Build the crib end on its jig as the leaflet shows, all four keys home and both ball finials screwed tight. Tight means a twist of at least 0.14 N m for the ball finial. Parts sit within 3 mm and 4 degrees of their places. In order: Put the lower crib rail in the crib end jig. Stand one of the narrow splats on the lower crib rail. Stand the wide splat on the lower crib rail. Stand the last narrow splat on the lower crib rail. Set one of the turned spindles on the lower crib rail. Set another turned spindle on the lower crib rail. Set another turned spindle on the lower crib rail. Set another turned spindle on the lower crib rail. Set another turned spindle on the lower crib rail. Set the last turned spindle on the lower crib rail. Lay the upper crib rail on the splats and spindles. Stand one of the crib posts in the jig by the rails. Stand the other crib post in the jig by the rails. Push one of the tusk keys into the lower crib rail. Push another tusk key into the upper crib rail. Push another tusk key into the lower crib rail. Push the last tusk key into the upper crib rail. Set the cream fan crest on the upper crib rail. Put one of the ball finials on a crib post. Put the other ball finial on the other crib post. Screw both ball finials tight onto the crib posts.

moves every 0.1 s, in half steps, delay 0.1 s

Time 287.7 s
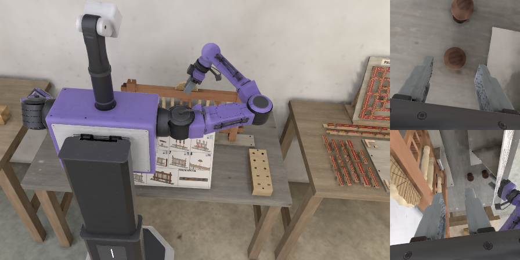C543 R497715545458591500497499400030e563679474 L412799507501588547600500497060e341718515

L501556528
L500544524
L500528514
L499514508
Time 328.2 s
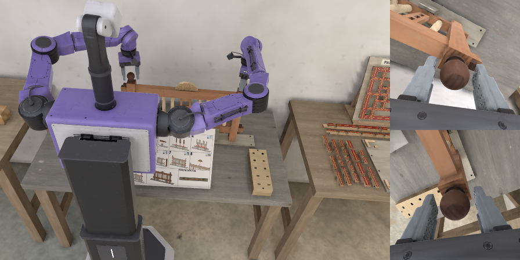C543 R565720565500600500514500599052e560671481 L430720569500600500407500464052e357664527

R500500500500356500500 L500500500500356500500
R502500500500350500500 L500500500500350500500
R500500500500346500500 L500500500500346500500e497522505
R500500498500346500500 L500500500500346500500
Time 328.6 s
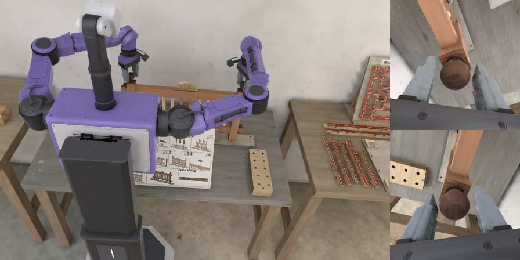C543 R565720565500600500440500580052e560673481 L430720569500600499459499409052e357666528

R500500498500346500500 L498500500500346502500
R500500500500346500500e502516500 L498500500500346502500
R500500500500346500500 L500500500500346500500
R500500500500346500500 L500500500502346500500
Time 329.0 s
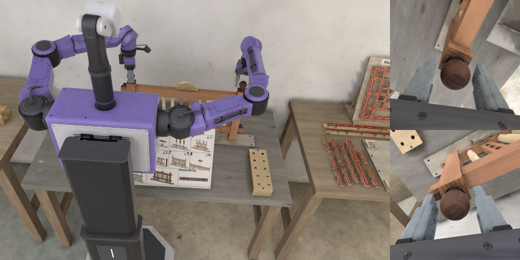C543 R565720565500600500400500509052e560675481 L430720569500600499540500408052e357669528

R500500500500346500500 L500500500502346500500e499528504
R500498500500346500500 L500500498500346500500
R500498500500346500500 L500500500500346500500
R500498500502346500500 L500500500500346500500
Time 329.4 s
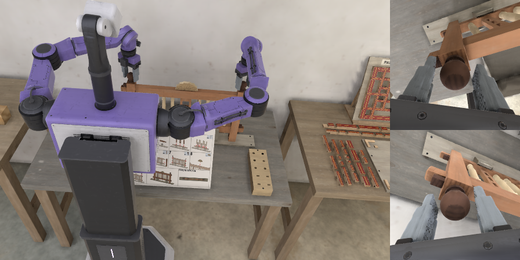C543 R565720565500600500419499441052e560676482 L430720569500600500591500458052e356672529

R500500500502346500500 L500500500500346502500
R500502498502346500500 L500500500500346500500
R500500498500346498500 L498500498500346500500
R498500500500346498500 L498500500500346500500
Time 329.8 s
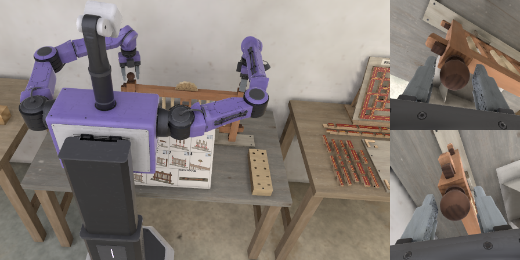C543 R565720565499600500489500401052e560677482 L430720569500600500592500538052e357676529

R498498500500346500500e500512502 L498500500500346500500e507534503
R498500500500346500500 L500502500498346500500
R500500500500346500500 L500500500500346500500
R502500500502346500500 L502500500500346500500
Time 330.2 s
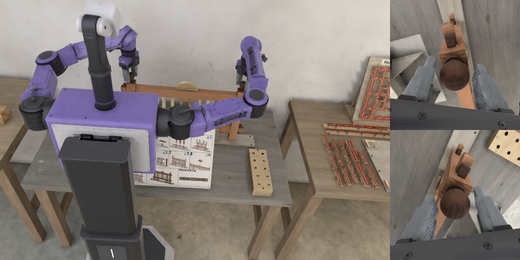C543 R565720565500600500573500432052e560678482 L430720569500600500524500597052e358682530

R500500500502346500500 L500500498500346500500
R500498500500346500500 L500500498500346500500
R500500498500354500500 L498500500500354500500
R500500500500392500500 L500502500500392500500
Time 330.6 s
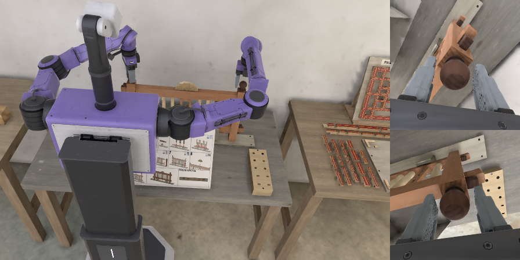C543 R565720565500600500600500508052e560679482 L430720569500600500445500584052e359687530

R500500500500436500500 L500500500500436500500
hold
hold
hold
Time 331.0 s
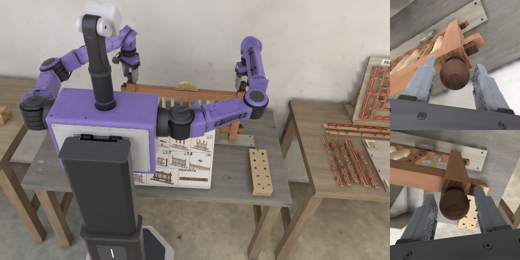C543 R565720565500600500594500535052e560679482 L430720569500600500424500565052e359689530

R498500500500500500460 L498500500500500500460
R498500500500500500460 L500500500500500500460
R500500500500500500460 L500500500500500500460
Re500506502 L500500500500500500490
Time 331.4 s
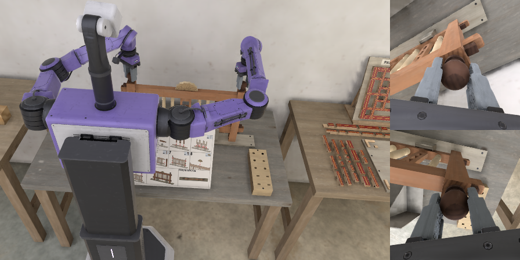C543 R565720565500600500594500535036e560679482 L430720569500600500424500565036e359689530

L500500500500500500490
L500500500500500500490
hold
hold
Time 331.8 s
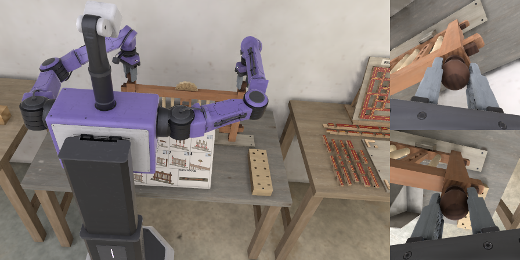C543 R565720565500600500594500535036e560680482 L430720569500600500424500565035e359689530

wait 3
R500500500500546500500 L500500500500546500500
R500500500500594500500 L500500500500594500500
R500500500500632500500 L500500500500632500500
R500500500500646500500 L500500500500646500500
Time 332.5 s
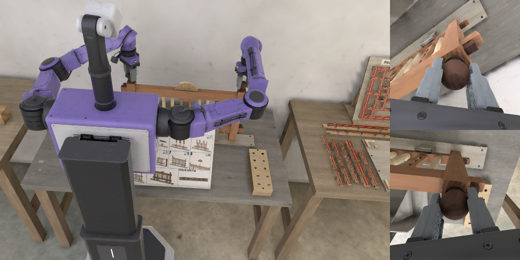C543 R565720565500600500598500518036e560680482 L430720569500600500437500578035e359688530

R500500500500650500500e500494500 L500500500500650500500
R500500500500652500500 L500500500500652500500
R500500500500654500500 L500502500500654500500
R500500500500654500500 L500502500500654500500
